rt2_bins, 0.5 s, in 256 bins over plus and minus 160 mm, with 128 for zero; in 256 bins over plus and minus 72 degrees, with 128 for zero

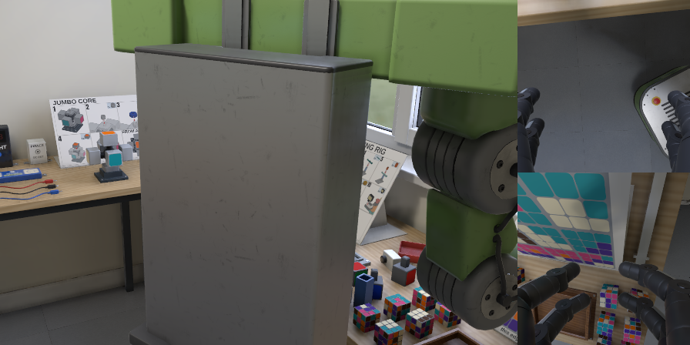R 526 -410 177, 10 19 -98, -30 -93 -21, 39, tips 18 -31 146, 18 23 145, -18 23 145, -18 -23 145. L 315 306 44, 29 -8 -95, -49 -87 -8, 126, tips 18 74 147, 18 -74 147, -18 -74 147, -18 74 147. Base. Camera -553 -336 680, 77 55 -31, 59 -81 3

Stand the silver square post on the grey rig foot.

0 146 57 118 130 131 117 152 128 125 129 128 137 130 128 137 130 128 119 130 128 128 128 128 128 128 0 128 128 128 128 128 128 128 128 128 128 128 128 128 128 128
